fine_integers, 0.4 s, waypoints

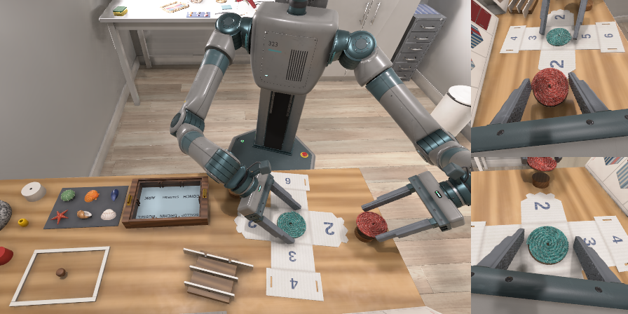R 702 135 19, 3 78 -62, 100 -4 0, 96. L 668 333 69, 28 -71 -65, -93 -37 0, 73. Base. Camera 1070 66 667, -64 -17 -75, -28 96 2
70246,13518,1892,-17238,-16532,-8339,9610,66805,33295,6916,20652,-13950,9448,7303,0,0,0

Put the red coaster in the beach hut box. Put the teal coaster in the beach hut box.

70837,10560,5795,-16878,-17324,-7823,11610,67302,29501,9467,20539,-14027,9514,6807,-1,-2,2
